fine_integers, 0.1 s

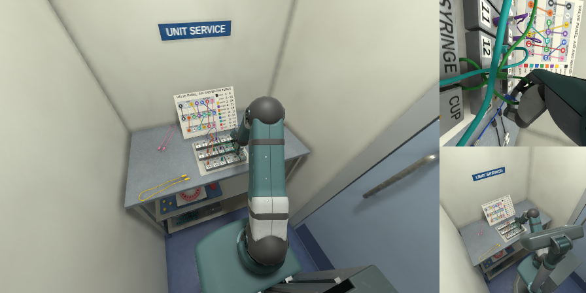R 646 -213 52, 27 -62 -74, 91 40 0, 1, tips 18 35 106, 19 57 108, 7 45 63. Base. Head -19 47. Camera 16 147 740, 65 -22 -73, -32 -95 0
64650,-21330,5205,13478,20689,-5269,84,1831,3512,10631,1893,5677,10819,652,4515,6294,0,0,0,-3274,8204

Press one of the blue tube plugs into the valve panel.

64895,-21274,5456,13449,20685,-5231,0,1917,4224,10267,2027,4922,10411,654,4521,6296,0,0,-1,-3271,8203
